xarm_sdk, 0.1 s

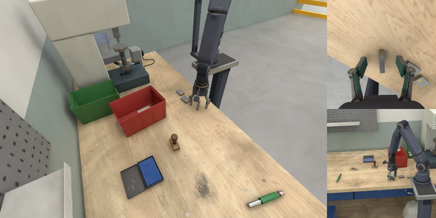R 318 206 21, 0 0 -100, 70 -72 0, 70. Camera 710 666 596, -26 -65 -71, -90 44 -7
arm.set_servo_cartesian([318.0, 205.7, 21.5, 179.9, 0.1, 44.4])
arm.set_gripper_position(623)

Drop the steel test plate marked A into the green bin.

arm.set_servo_cartesian([318.0, 205.6, 21.5, 179.9, 0.1, 44.4])
arm.set_gripper_position(285)
